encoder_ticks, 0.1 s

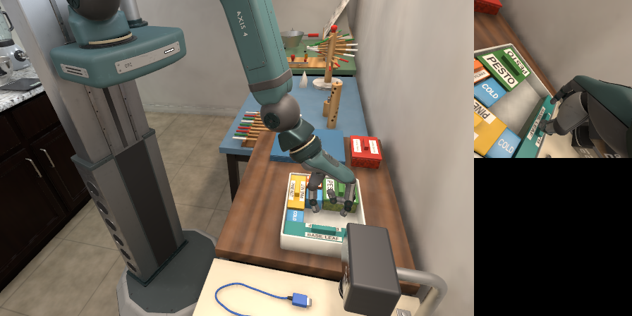R joints -2 64 98 -21 -22, 649 22 93, 9 -23 -97, 94 34 1, 25, tips 15 19 124, 15 75 126, 6 44 74. Torso joints 881. Base. Camera 746 -420 538, -49 65 -58, 83 56 -7
2025,2773,3161,1808,1793,25,15,19,124,15,75,126,6,44,74,881,0,0,2048

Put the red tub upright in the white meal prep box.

1971,2774,3147,1832,1851,15,15,27,124,15,69,126,6,44,74,881,0,0,2048
